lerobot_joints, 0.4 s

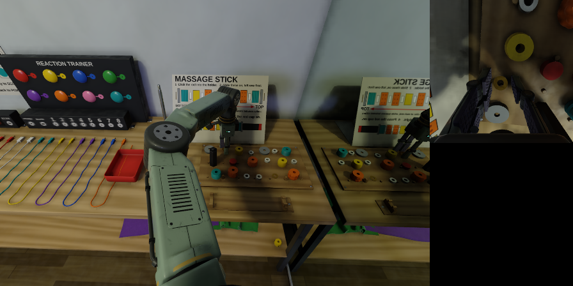R joints -36 93 103 57 80 81 -127, 883 100 18, 0 0 -100, -96 -30 0, 32. Torso joints 616. Base. Head 11 42. Camera 238 17 623, 73 15 -67, 20 -98 0
{"j1.pos": -36.4, "j2.pos": 93.2, "j3.pos": 103.4, "j4.pos": 57.1, "j5.pos": 79.9, "j6.pos": 80.6, "j7.pos": -126.7, "grip.pos": 27, "t1.pos": 616.3, "forward.pos": 0.0, "left.pos": 0.0, "turn_left.pos": 0.0, "pan.pos": 11.5, "tilt.pos": 41.7}

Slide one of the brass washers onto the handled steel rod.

{"j1.pos": -36.3, "j2.pos": 93.2, "j3.pos": 103.5, "j4.pos": 57.0, "j5.pos": 80.0, "j6.pos": 80.5, "j7.pos": -126.7, "grip.pos": 12, "t1.pos": 616.2, "forward.pos": -0.1, "left.pos": 0.0, "turn_left.pos": 0.0, "pan.pos": 11.4, "tilt.pos": 41.7}
